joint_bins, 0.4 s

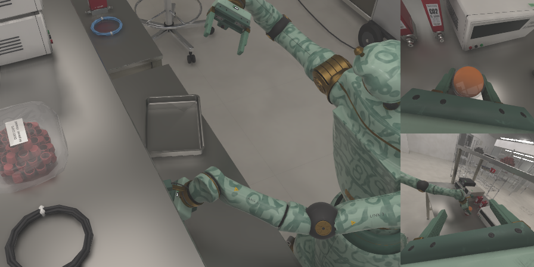R joints -7 81 72 110 -66 82 -81, 435 -362 392, 58 77 -24, 75 -40 52, 99. L joints 84 -18 -43 43 43 -71 33, 742 -138 55, 60 -37 -71, -52 -85 0, 55. Torso joints 173. Camera 941 596 1170, -28 -63 -73, -91 42 -1

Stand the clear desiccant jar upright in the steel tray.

127 127 121 145 132 111 132 229 119 139 148 179 143 103 151 104 128
